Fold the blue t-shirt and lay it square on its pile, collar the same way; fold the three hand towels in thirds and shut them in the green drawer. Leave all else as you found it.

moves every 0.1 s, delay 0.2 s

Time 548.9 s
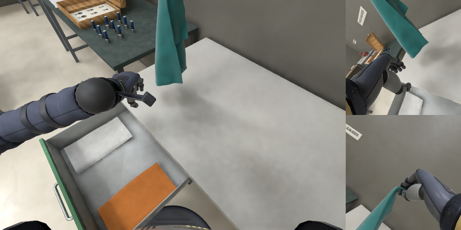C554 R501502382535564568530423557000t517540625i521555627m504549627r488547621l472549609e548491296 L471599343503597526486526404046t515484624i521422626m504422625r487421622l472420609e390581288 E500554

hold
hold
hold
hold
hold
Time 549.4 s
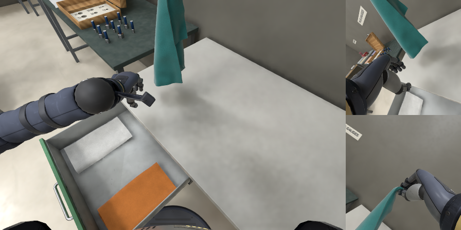C554 R501502382535564568530423557000t517540625i521555627m504549627r488547621l472549609e548491296 L471599343503597526486526404046t515484624i521422626m504422625r487421622l472420609e390581288 E500554

hold
B500500499
B500500494
B500500484
B500500472
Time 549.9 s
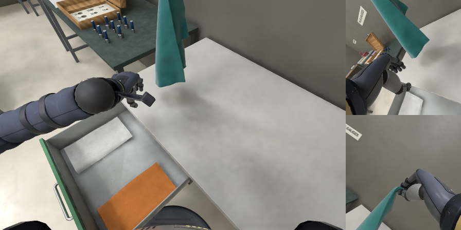C554 R501502382535564568530423557000t517540625i521555627m504549627r488547621l472549609e548491296 L471599343503597526486526404046t515484624i521422626m504422625r487421622l472420609e390581288 E500554

R503500500 B500500462
L502500500 B500500454
L502500500 B500500446
R501499500 B500500438
R502499499 B500500432
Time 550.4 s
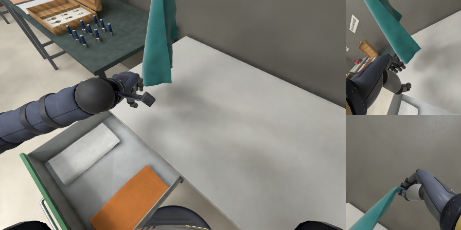C554 R501502382535564568530423557000t517540625i521555627m504549627r488547621l472549609e546491297 L471599343504597526486526404046t515484624i521422626m504422625r487421622l472420609e388581286 E500554

L501499500 B500500427
B500500424
B500500422
B500500421
B500500422
